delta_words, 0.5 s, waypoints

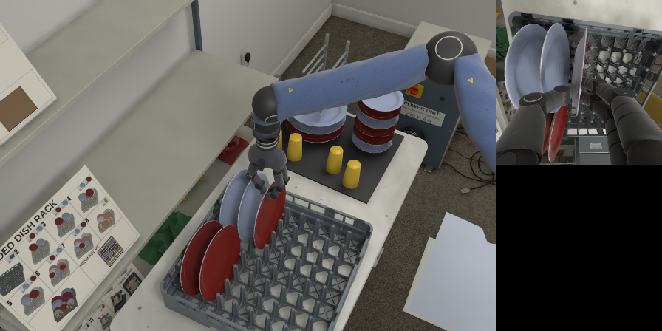R 48 1231 982, 3 99 -11, 91 -8 -42, 1, tips 0 -14 176, 15 11 178, -15 10 179. Base. Camera 2219, -1 75 66, 100 1 0

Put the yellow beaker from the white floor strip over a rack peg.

R right 1 up 46 away 2 open 31t500486501i500516500m500517499 B500500500
